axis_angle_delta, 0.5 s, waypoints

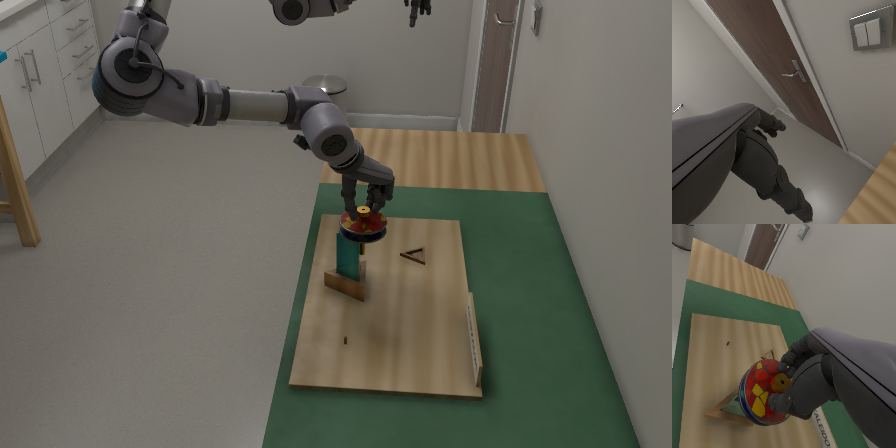R 327 -391 201, 0 -1 -100, 79 61 -1, 32, tips 15 23 125, 23 70 126, 5 70 126, -11 40 66, -27 38 59. L 584 422 336, 7 2 -100, -48 -87 -5, 96, tips 15 12 123, 26 -105 124, 5 -106 125, -16 -106 122, -40 -102 103. Base. Camera 177 -1472 862, 8 84 -54, 100 -9 0

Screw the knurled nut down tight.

right position: 0.0 0.0 0.1; rotation: 0.01 0.01 1.00 59.5; gripper: 3.2; thumb: 0.0 0.0 0.0; index: 0.1 0.0 0.0; middle: 0.0 0.1 0.0; ring: 0.0 0.0 0.0; little: 0.0 0.0 -0.1
base: 0.0 0.0 0.0
